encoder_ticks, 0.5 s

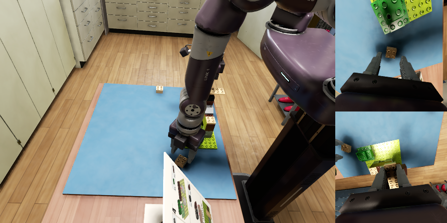R joints -27 39 10 126 0 4 -154, 333 -50 1055, 1 1 -100, 1 -100 -1, 31. L joints -6 59 15 103 0 4 62, 407 155 947, -1 0 -100, -83 56 1, 52. Torso joints 922. Base. Camera 495 541 1495, -5 -72 -69, -100 0 7
1742,2495,2163,3477,2051,2097,298,31,1984,2715,2221,3216,2044,2093,2756,52,922,0,0,2048

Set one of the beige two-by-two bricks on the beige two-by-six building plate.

1741,2513,2170,3465,2052,2083,298,0,1983,2785,2232,3158,2036,2065,2774,52,922,0,0,2048
